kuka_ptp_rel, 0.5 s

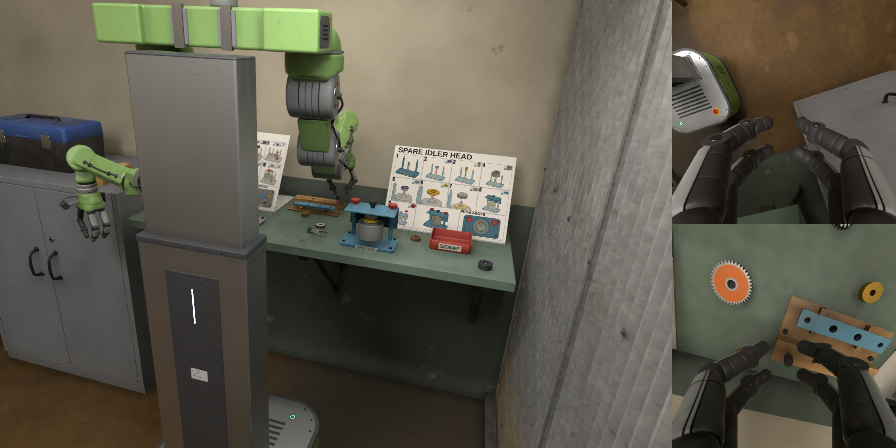R joints -7 30 21 59 135 131 29, 639 -124 91, 10 4 -99, -35 94 1, 29, tips 19 -23 147, 18 22 147, -18 23 147, -18 -23 147. L joints 80 -20 56 64 137 124 -54, 146 572 -12, 0 0 -100, 34 94 0, 24, tips 19 20 146, 18 -20 147, -18 -20 147, -18 19 147. Torso joints 731. Base. Camera -989 -559 626, 89 25 -37, 28 -96 4

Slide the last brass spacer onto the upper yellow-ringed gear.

R: PTP_REL {A1 6.21, A2 10.76, A3 -10.71, A4 -9.25, A5 9.66, A6 -16.84, A7 12.98}
R: GRIP(29.9)
L: PTP_REL {A1 0.09, A2 0.03, A3 -0.01, A4 -0.04, A5 0.04, A6 -0.01, A7 -0.08}
L: GRIP(23.4)
